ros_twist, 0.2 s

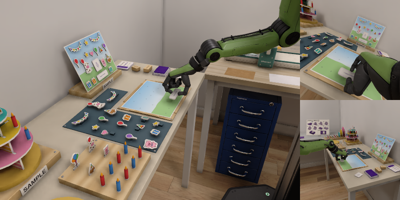R 420 -257 26, 16 18 -97, 87 -49 5, 12, tips 18 28 107, 18 64 108, 6 45 64, -10 42 58. Base. Camera 619 605 522, -10 -86 -51, -99 12 -1

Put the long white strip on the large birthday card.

twist: {linear: {x: -0.004, y: -0.005, z: -0.048}, angular: {x: 0.00, y: 0.00, z: 0.04}}
gripper: {position: 0.000}
thumb: {thumb_x: 0.000, thumb_y: 0.000, thumb_z: 0.000}
index: {index_x: 0.000, index_y: 0.000, index_z: 0.000}
middle: {middle_x: 0.000, middle_y: 0.000, middle_z: 0.000}
ring: {ring_x: 0.000, ring_y: 0.000, ring_z: 0.000}
cmd_vel: {linear: {x: 0.000, y: 0.000}, angular: {z: 0.00}}
